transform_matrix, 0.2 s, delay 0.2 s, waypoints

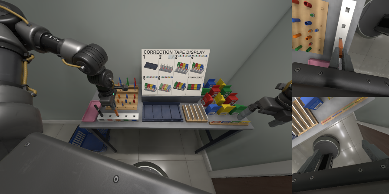R 445 -385 210, 0 0 -100, 0 -100 0, 110. L 381 282 145, 0 1 -100, -97 -26 0, 9. Camera 125 21 597, 63 18 -76, 27 -96 0
right matrix: 1.000 -0.001 0.000 0.445 -0.001 -1.000 0.000 -0.385 0.000 0.000 -1.000 0.210; gripper: 0.110
left matrix: 0.262 -0.965 0.003 0.381 -0.965 -0.262 0.007 0.282 -0.006 -0.005 -1.000 0.145; gripper: 0.009

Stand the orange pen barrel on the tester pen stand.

right matrix: 1.000 -0.002 0.000 0.445 -0.002 -1.000 0.000 -0.385 0.000 0.000 -1.000 0.210
left matrix: 0.261 -0.965 -0.002 0.381 -0.965 -0.261 -0.006 0.281 0.006 0.003 -1.000 0.145; gripper: 0.000
